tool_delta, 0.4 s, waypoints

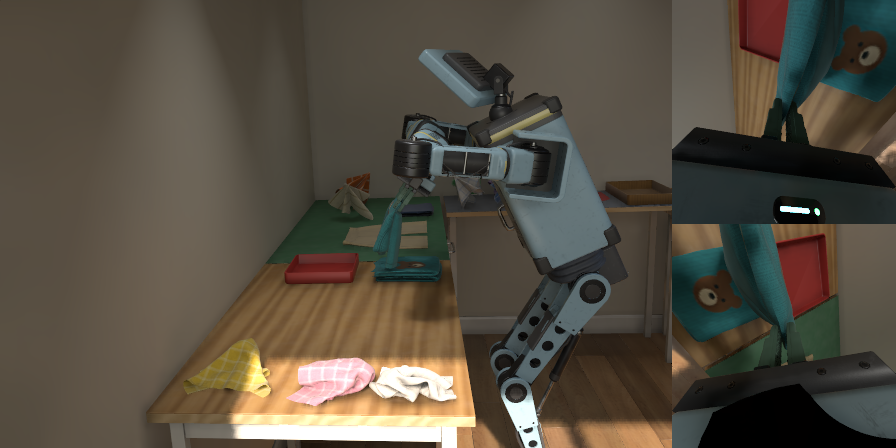R 189 402 2106, -59 81 4, -80 -59 14, 9. L 170 402 1967, -59 81 4, 80 58 -14, 7. Base. Camera 1430, -1 22 98, 100 6 0

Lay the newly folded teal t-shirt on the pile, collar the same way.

R501500500500500500491 L499500501500500500497 B497485500
